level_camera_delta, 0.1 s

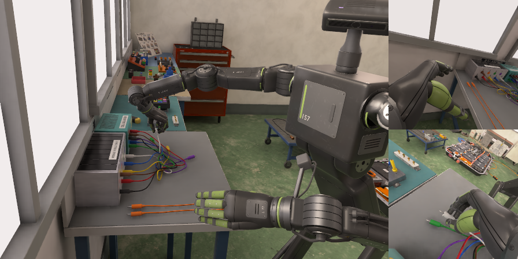R -139 535 1350, -10 96 25, 93 0 37, 7, tips 16 36 125, 23 59 124, 3 57 123, -10 42 60, -21 41 54. L 90 411 621, -34 53 77, 94 23 26, 96, tips 15 12 123, 21 -106 124, 4 -106 125, -13 -107 122, -28 -104 102. Base. Camera 602, 2 36 93, 100 -6 0

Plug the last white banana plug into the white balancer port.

R497500509500501500493t501525490i499490496m501491495r500500500l500500500 L500500500 B500500500
